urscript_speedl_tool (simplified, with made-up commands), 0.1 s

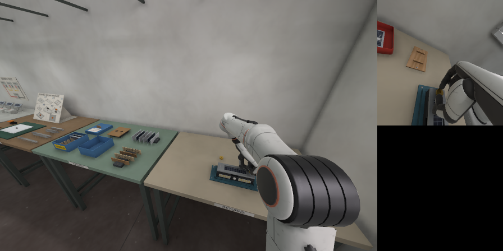R 325 511 472, 4 100 -2, 77 -5 -63, 9, tips 24 45 154, 25 86 156, 9 64 88, -14 61 79, -31 59 72. Base. Camera 576, 0 45 89, 100 0 0

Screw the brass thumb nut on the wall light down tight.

speedl(in_tool([0.003, 0.013, 0.001, -0.02, 0.05, -1.88]), a=5)
rq_move(234)
set_thumb([0.000, 0.000, 0.000])
set_index([0.000, 0.000, 0.000])
set_middle([0.000, 0.000, 0.000])
set_ring([0.000, 0.000, 0.000])
set_little([0.000, 0.000, 0.000])
set_base([0.000, 0.000, 0.00])
